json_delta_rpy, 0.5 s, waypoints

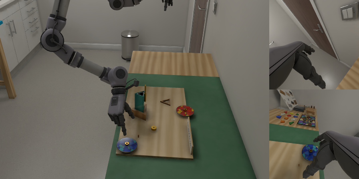R 228 -567 101, 35 -14 -93, -46 -89 -3, 71, tips 15 -12 123, 26 103 125, 5 44 75, -11 40 66, -27 37 59. L 584 422 336, 7 2 -100, -48 -87 -5, 96, tips 15 12 123, 26 -105 124, 5 -106 125, -16 -106 122, -40 -102 103. Base. Camera 177 -1472 862, 8 84 -54, 100 -9 0

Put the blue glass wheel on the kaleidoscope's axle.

{"right": {"position": {"x": -13.4, "y": -37.4, "z": -43.6}, "rotation": {"roll": 0.1, "pitch": -0.1, "yaw": -3.7}, "thumb": {"thumb_x": 0.1, "thumb_y": -0.2, "thumb_z": 0.3}, "index": {"index_x": 0.1, "index_y": 1.7, "index_z": -0.3}, "middle": {"middle_x": 0.0, "middle_y": 0.0, "middle_z": -0.1}, "ring": {"ring_x": -0.2, "ring_y": 0.0, "ring_z": 0.1}, "little": {"little_x": -0.5, "little_y": -0.2, "little_z": -0.5}}, "left": {"position": {"x": -0.1, "y": 0.1, "z": -0.1}}, "base": {"forward": 0.0, "left": -0.1, "turn_left": 0.0}}
